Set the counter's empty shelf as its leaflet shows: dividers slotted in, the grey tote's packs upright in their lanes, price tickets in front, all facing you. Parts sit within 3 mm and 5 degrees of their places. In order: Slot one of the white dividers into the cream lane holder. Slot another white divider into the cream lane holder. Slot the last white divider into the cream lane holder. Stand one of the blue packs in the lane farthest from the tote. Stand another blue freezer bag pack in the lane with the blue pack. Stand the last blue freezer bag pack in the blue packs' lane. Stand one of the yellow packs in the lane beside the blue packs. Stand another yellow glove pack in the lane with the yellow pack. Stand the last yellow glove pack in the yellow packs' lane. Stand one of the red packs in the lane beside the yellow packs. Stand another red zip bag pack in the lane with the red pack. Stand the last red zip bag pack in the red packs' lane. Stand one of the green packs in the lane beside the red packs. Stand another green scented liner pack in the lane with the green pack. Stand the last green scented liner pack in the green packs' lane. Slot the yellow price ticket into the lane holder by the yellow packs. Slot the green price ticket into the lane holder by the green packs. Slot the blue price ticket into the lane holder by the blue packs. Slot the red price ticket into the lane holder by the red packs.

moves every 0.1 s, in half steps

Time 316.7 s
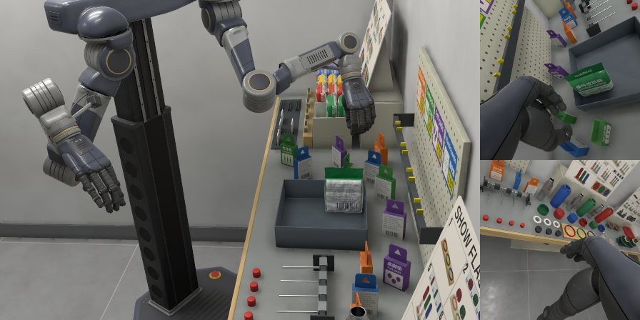C528 R414647498500600500576500435096t515488623i521606624m504606625r487607622l472604602e376657555 L569671601500600504488496599025t515472624i521433625m504432625r488432621l473430609e504634597

L502504415500534500500t500502500l500501500e497490492
L502504415500534500500e501488492
L502502417500534500500e507486493
L500500434500528500500e510486495
L500500454498520498500
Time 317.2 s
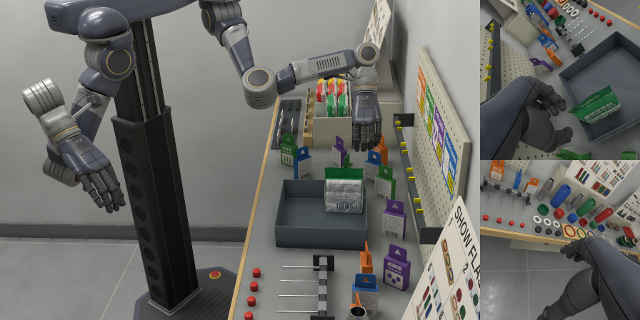C528 R415647497500600500576500435096t515488623i521606624m504606625r487607622l472604602e376657554 L570672580501600506518494598026t515474624i521433625m504433625r488432621l473431609e504631595

L500500478498510498500
hold
hold
hold
hold
